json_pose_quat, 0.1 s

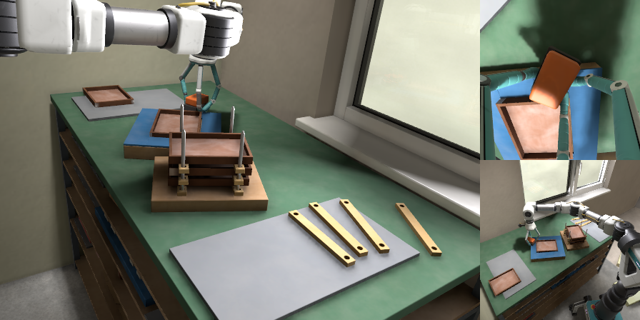R 617 -485 859, -3 4 -100, -56 -83 -2, 39, tips 0 -43 198, 13 12 196, -9 14 196. Base. Camera -606 -572 1290, 90 -4 -44, -1 -100 8
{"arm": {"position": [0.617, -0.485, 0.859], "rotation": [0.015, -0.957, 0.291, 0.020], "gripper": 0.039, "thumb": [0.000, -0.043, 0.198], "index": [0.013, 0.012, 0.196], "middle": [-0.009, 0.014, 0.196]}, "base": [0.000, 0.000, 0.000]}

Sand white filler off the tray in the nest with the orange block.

{"arm": {"position": [0.622, -0.500, 0.862], "rotation": [0.015, -0.956, 0.291, 0.021], "gripper": 0.023, "thumb": [0.000, -0.005, 0.189], "index": [0.014, -0.010, 0.192], "middle": [-0.014, -0.010, 0.192]}}
